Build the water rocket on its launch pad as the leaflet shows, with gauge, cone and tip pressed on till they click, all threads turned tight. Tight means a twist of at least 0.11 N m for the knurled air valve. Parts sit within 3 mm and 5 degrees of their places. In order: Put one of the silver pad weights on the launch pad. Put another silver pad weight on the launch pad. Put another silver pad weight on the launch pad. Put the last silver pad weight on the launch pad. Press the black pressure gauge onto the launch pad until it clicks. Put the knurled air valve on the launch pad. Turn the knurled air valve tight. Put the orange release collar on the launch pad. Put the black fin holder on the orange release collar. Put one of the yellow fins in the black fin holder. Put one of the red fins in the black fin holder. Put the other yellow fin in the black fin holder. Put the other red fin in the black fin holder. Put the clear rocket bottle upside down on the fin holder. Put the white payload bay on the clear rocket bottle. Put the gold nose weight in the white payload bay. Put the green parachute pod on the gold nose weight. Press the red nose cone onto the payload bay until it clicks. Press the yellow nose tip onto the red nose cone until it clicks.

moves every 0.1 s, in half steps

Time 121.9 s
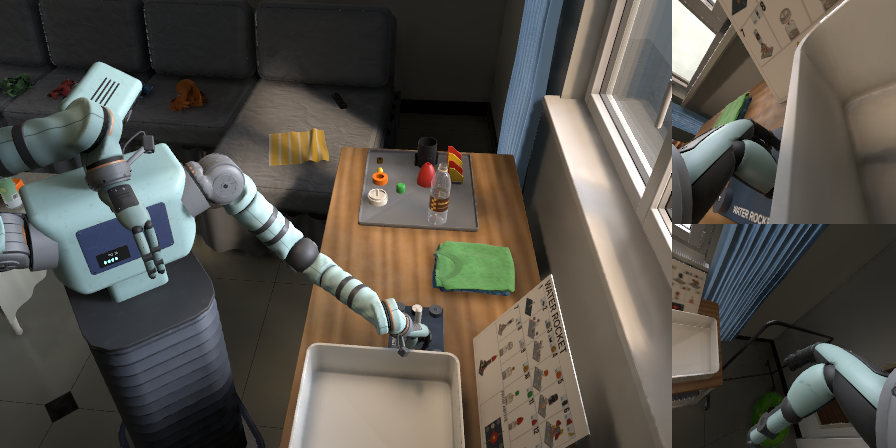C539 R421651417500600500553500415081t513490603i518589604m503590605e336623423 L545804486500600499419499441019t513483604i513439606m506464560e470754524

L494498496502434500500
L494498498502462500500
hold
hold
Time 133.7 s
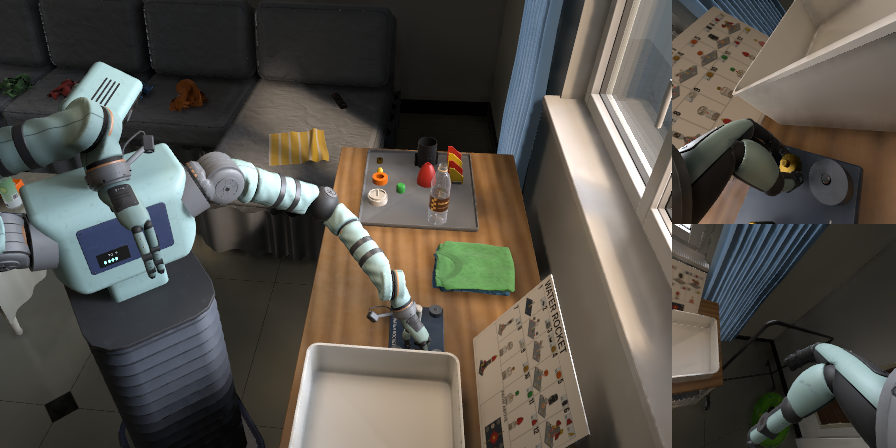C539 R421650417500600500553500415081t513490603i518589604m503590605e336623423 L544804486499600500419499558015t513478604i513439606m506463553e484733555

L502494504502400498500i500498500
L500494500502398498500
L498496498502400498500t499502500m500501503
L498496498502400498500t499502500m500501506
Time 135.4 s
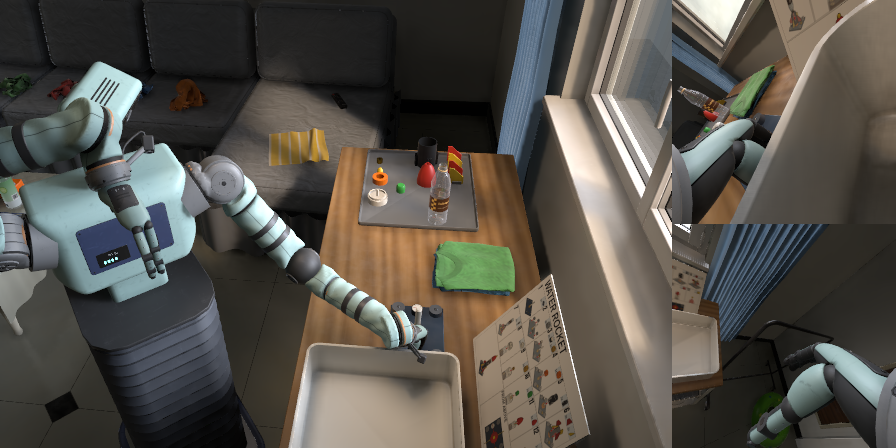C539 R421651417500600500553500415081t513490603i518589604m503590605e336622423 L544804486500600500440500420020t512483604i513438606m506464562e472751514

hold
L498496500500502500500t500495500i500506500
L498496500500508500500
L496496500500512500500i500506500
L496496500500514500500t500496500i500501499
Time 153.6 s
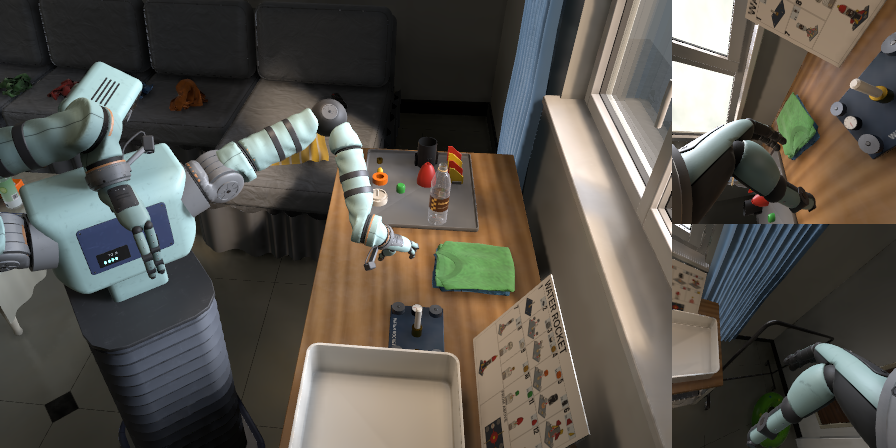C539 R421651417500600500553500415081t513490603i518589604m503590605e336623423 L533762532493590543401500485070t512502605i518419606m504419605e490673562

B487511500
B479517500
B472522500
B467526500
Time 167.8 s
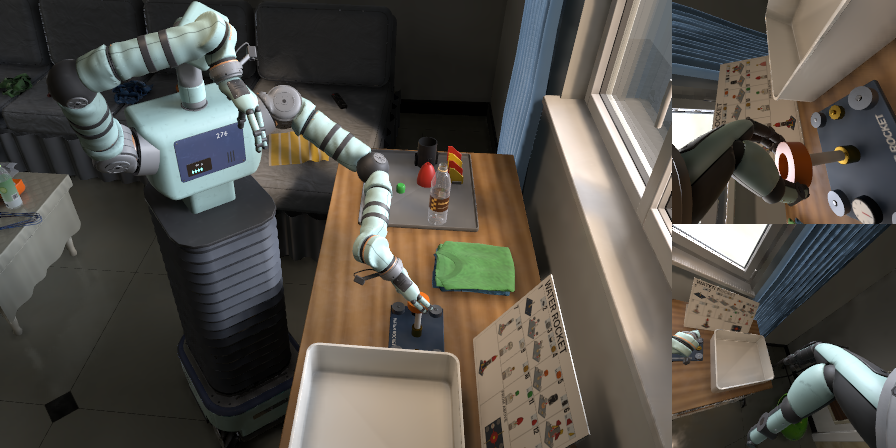C539 R452651504500600500553500415081t513490603i518589604m503590605e368623509 L546777504544585529444501583048t512491604i518432605m503431605e519726584

L502522500492500504500
L500540500494500504500
L500556502496500502500
L498556500
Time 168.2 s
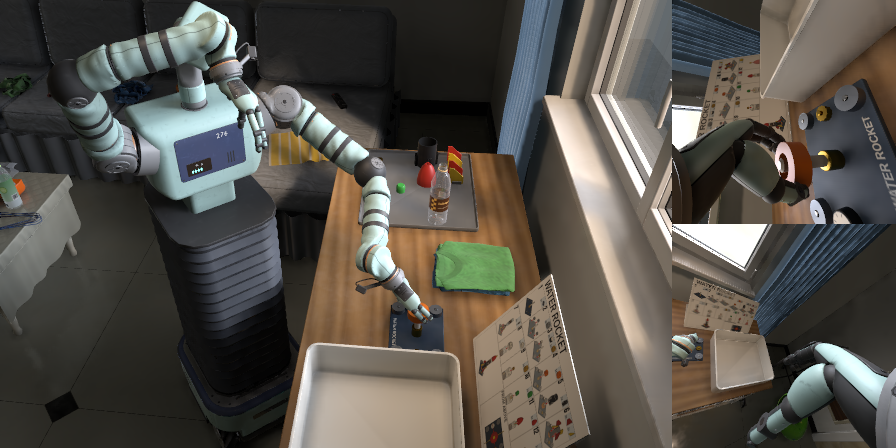C539 R452651504500600500553500415081t513490603i518589604m503590605e368623509 L547788504542587526443502582048t512492604i518432605m503431605e517729584

L498546500
L496534502
L496520502t501490500
hold
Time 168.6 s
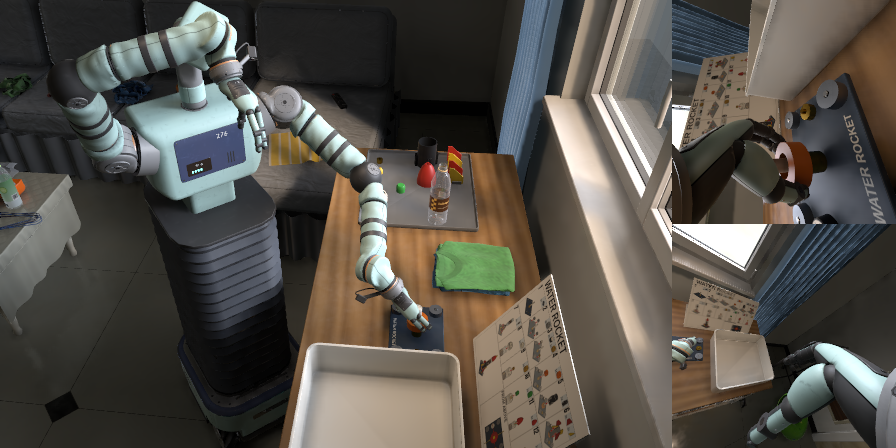C539 R452651504500600500553500415081t513490603i518589604m503590605e368623509 L546795504542587526444502583048t512492604i518432605m503431605e514732583

L498498500
Lt501487499i499507499m501506499
Lt501485499
L498496502i499508499
L496500502502500500500
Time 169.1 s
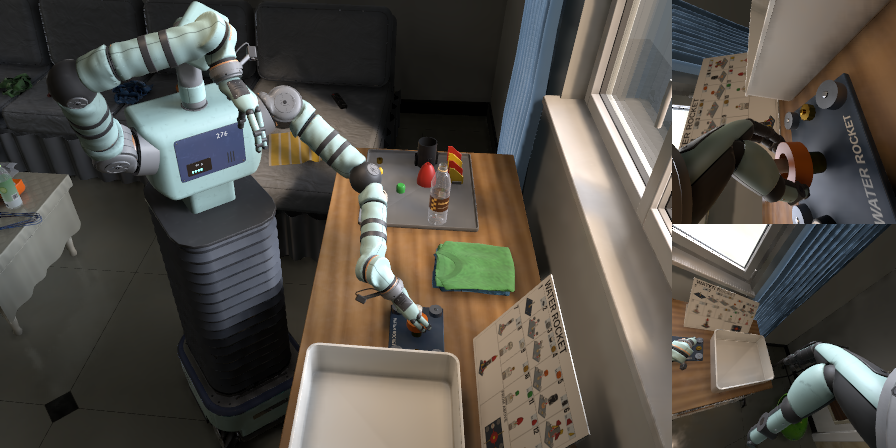C539 R452651504500600500553500415081t513490603i518589604m503590605e368623509 L546796504542587526444502583047t512492605i518432605m504431605e514733583

L494502500502500502500
L496502500
L500502500e497494490
L502502500
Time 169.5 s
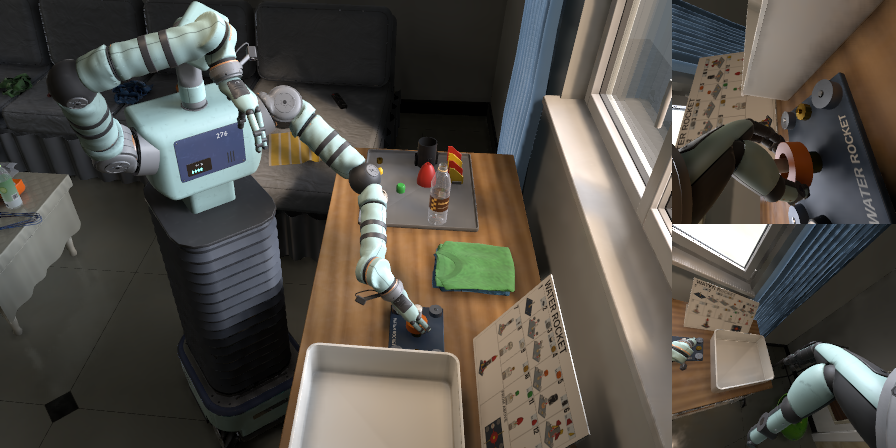C539 R452651504500600500553500415081t513490603i518589604m503590605e368623509 L546797504541587527444501583047t512492605i518432605m504431605e514732582

L502500502
L498502502
L496504502
hold
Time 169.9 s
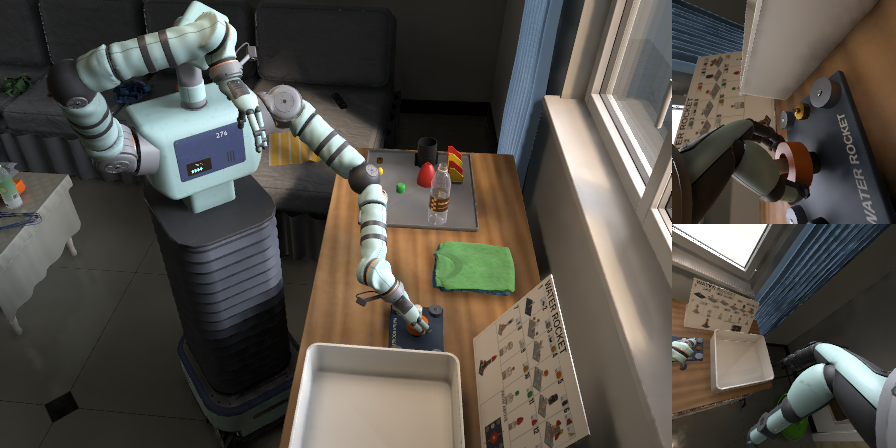C539 R452651504500600500553500415081t513490603i518589604m503590605e368622509 L547798504541587527444501583047t512492605i518432605m504431605e513732581

hold
L498496500
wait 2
L498504500
L498512500
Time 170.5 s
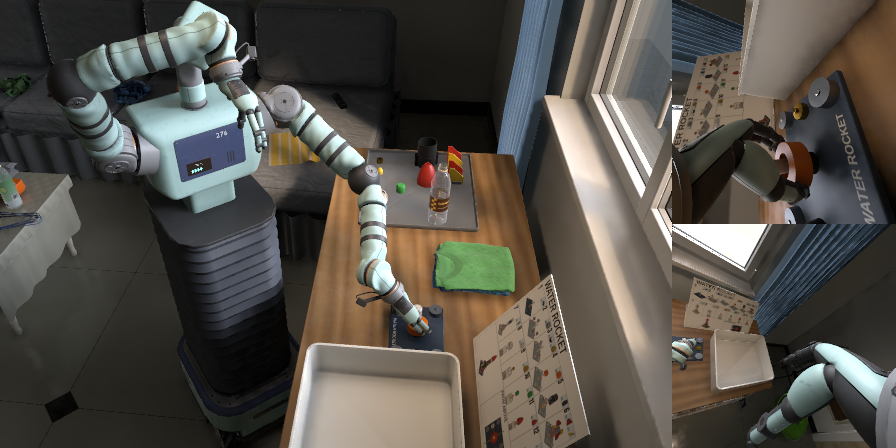C539 R452651504500600500553500415081t513490603i518589604m503590605e367622509 L547799504541587527444501583047t512492605i518432605m504431605e513733581

L498518502
L498518502t502485498
L496514502
L498508502
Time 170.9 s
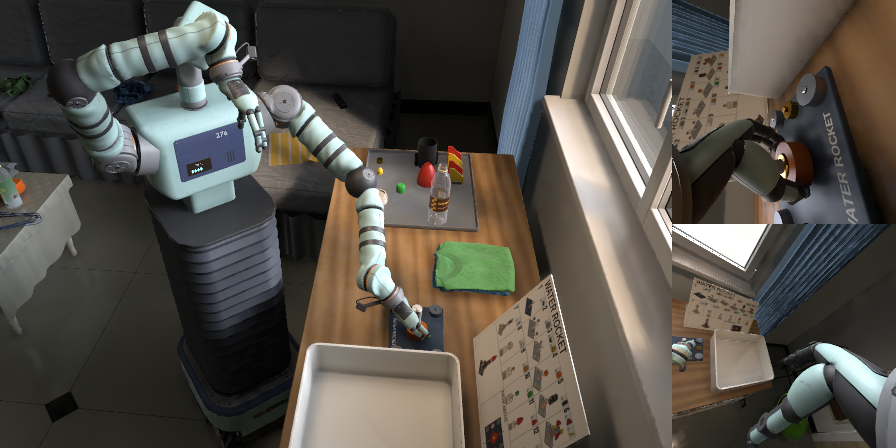C539 R452651504500600500553500415081t513490603i518589604m503590605e368622509 L546804504541587527444501583047t513491605i517432605m504431605e511734579

Lt501486499m500506499
Lt501488499i500507500
Li500506500
L498498500t501489499m500505499
hold
Lt500492499i499504499m500504499
L498496502t500497500i500501500m500501500
Lt500501500i500499500m500499500
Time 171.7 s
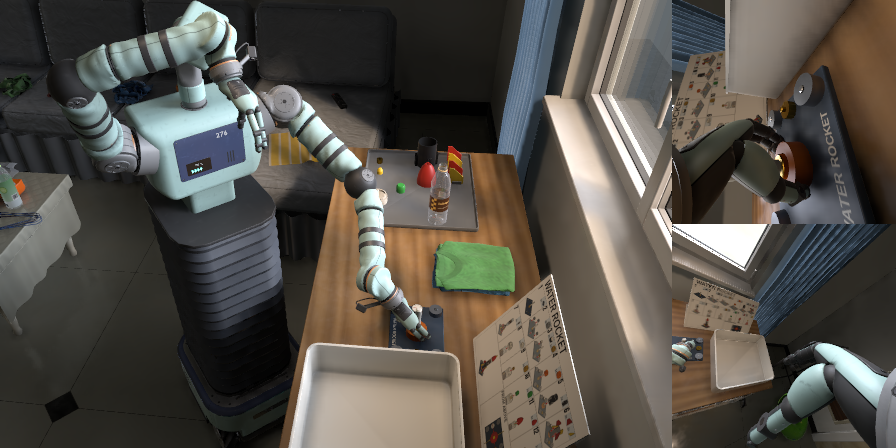C539 R452651504500600500553500415081t513490603i518589604m503590605e368622509 L546804504541587527444501583049t513492604i518431605m503431605e510734579

L498494502i500499500m500499500
Lt500502500i500498500m500498500
L498492500t500502500i500497500m500497500
L498488500t500505500i500494500m500494500
L498472502500498500500t500510500i500489500m500489500
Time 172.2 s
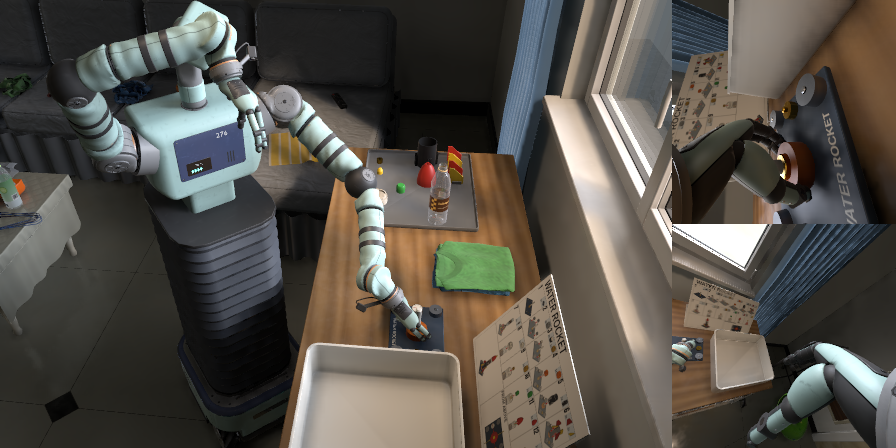C539 R452651504500600500553500415081t513490603i518589604m503590605e368622509 L547803504541587527444501583056t513495604i518427605m503427605e511734580

L498450504500494500500t500514499i500486499m500485500
L501420514496482504500i500489499m500488500
L506398532495468508500e534474526
L509396554491454511500i500497500e532476534
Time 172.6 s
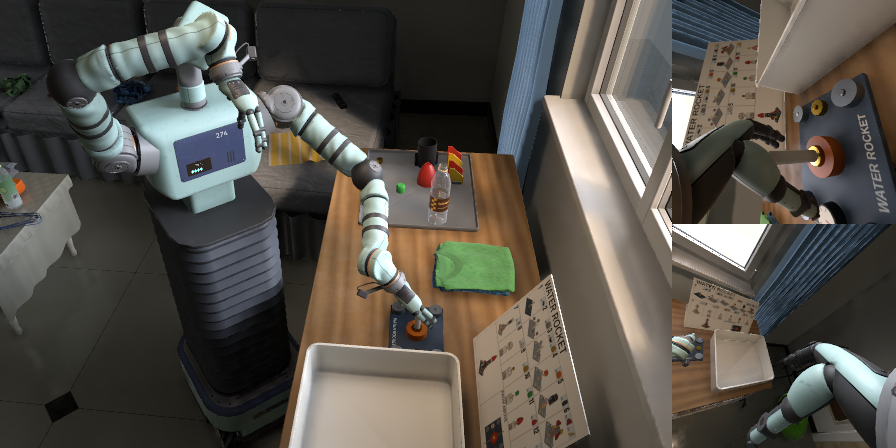C539 R452651504500600500553500415081t513490603i518589604m503590605e368623509 L547788507534589530433501574081t513509604i518413605m503413605e517730585

L513406573489444511500t500501500e525486543
L515420589489442509500
L518434599488444507500
L519446607488448507500
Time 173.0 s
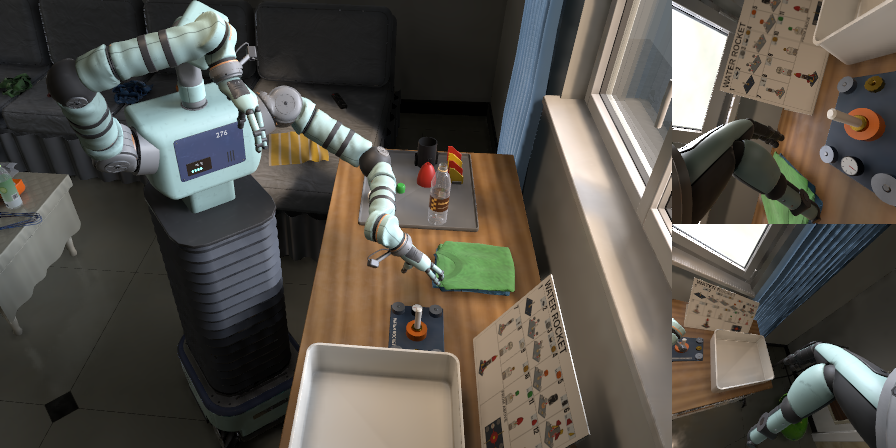C539 R452651504500600500553500415081t513490603i518589604m503590605e367622509 L550770526515594530409501540081t513510603i518412604m503412605e522729598

L517456613488450505500
L517462615490452503500e513490581
L517466615492456502500
L517472617492460502500
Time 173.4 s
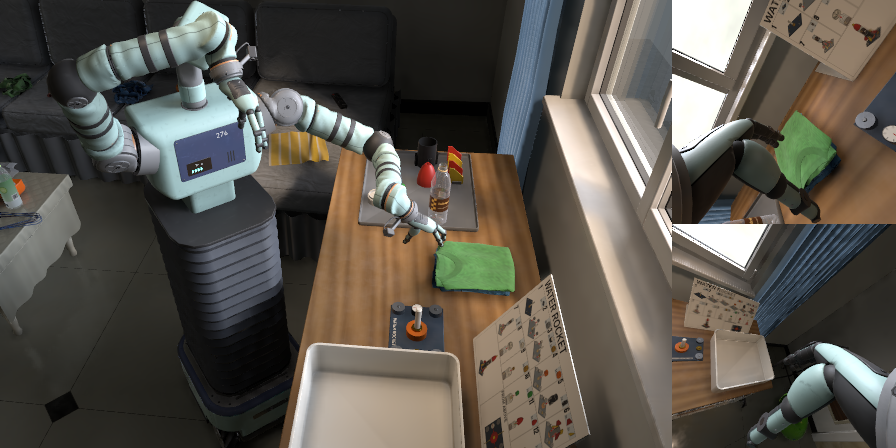C539 R452651504500600500553500415081t513490603i518589604m503590605e368623509 L554762551502597523400501507081t513510603i518412604m503412605e525726617

L517476619492462500500
L517480621492464500500
L517482621492466500500
L515484619494470498500e482448595
